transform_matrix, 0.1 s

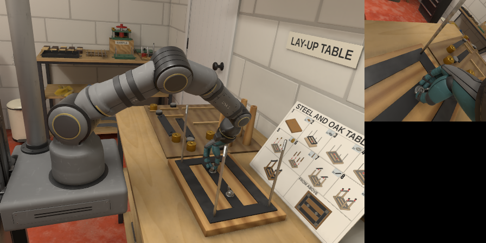R 490 66 51, -1 -29 -96, -26 92 -28, 18, tips 12 24 104, 20 54 106, 6 54 105. Base. Camera 90 -668 571, 32 86 -40, 95 -31 9
matrix: -0.966 -0.260 -0.008 0.490 -0.246 0.924 -0.294 0.066 0.084 -0.282 -0.956 0.051; gripper: 0.018; thumb: 0.012 0.024 0.104; index: 0.020 0.054 0.106; middle: 0.006 0.054 0.105
base: 0.000 0.000 0.000

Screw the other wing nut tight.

matrix: -0.910 0.374 -0.181 0.491 0.408 0.886 -0.221 0.067 0.078 -0.275 -0.958 0.051; gripper: 0.017; thumb: 0.012 0.025 0.105; middle: 0.005 0.054 0.105
